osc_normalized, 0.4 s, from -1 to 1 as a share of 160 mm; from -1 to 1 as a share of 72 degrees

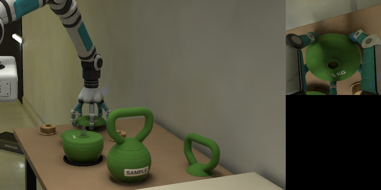R 465 475 29, -1 0 -100, 50 -87 0, 120, tips 0 -69 147, 64 -21 147, 40 54 147, -40 54 147, -64 -21 147. Base. Camera 148 -1409 605, 27 94 -23, 96 -27 4

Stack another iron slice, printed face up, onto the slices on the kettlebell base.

[-0.006, -0.028, 0.123, 0.000, 0.000, 0.000, -0.32, 0.000, 0.000, 0.000, 0.000, 0.000, 0.000, 0.000, 0.000, 0.000, 0.000, 0.000, 0.000, 0.000, 0.000, 0.000, 0.000, 0.000, 0.000]
